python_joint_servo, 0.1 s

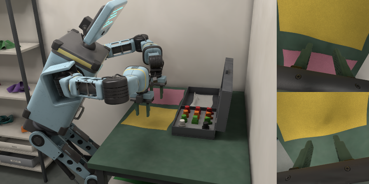R joints 133 44 -102 126 95 -82 8, 410 -163 76, 0 1 -100, 96 -29 -1, 45. L joints 131 22 -101 103 96 -82 -27, 480 63 75, 1 2 -100, -96 28 0, 45. Torso joints 347. Base. Camera 496 -1457 718, -7 92 -37, 100 6 -5
right.servo_j([2.316, 0.763, -1.777, 2.191, 1.654, -1.424, 0.135])
right.gripper.move(0.045)
left.servo_j([2.281, 0.392, -1.754, 1.790, 1.684, -1.436, -0.478])
left.gripper.move(0.045)
torso.move(0.347)
base.move(0.000, 0.000, 0.000)

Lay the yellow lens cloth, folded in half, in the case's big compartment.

right.servo_j([2.305, 0.755, -1.782, 2.187, 1.641, -1.417, 0.140])
left.servo_j([2.273, 0.383, -1.758, 1.788, 1.676, -1.430, -0.470])
base.move(0.000, 0.000, -0.001)
